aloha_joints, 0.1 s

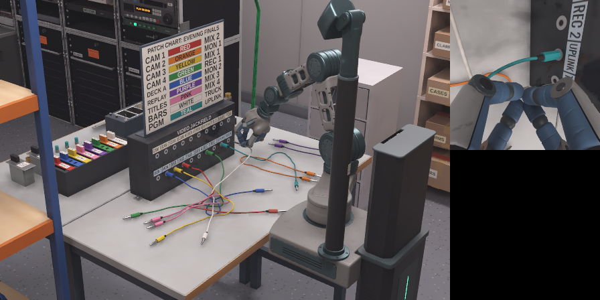R joints 69 -52 15 119 -10 14 31, 585 -237 944, 55 2 -84, 61 -69 39, 5, tips 0 -15 156, 8 0 153, 0 9 153, -15 0 156. Torso joints 579. Base. Camera -863 1605 2016, 58 -69 -43, -77 -64 0
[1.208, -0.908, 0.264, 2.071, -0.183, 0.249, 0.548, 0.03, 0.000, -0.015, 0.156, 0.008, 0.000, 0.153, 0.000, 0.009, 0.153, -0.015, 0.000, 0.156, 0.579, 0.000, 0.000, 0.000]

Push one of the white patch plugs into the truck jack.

[1.204, -0.909, 0.270, 2.072, -0.178, 0.238, 0.547, 0.00, 0.000, 0.004, 0.144, -0.015, 0.000, 0.137, 0.000, -0.014, 0.137, 0.016, 0.000, 0.135, 0.579, 0.000, 0.000, 0.000]
